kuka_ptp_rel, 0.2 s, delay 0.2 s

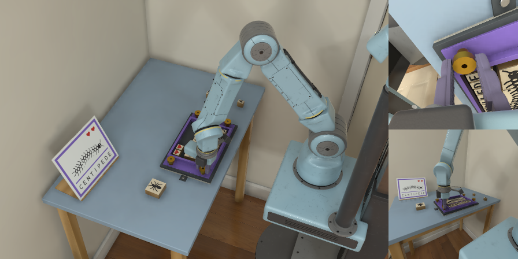R joints -12 32 15 131 -30 23 -38, 407 153 52, 0 0 -100, 98 -19 0, 25. Torso joints 461. Base. Camera 35 1140 1331, 27 -64 -72, -92 -39 0

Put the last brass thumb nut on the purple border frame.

PTP_REL {A1 -4.47, A2 0.29, A3 -5.33, A4 -1.34, A5 9.23, A6 0.81, A7 15.77}
GRIP(0.0)
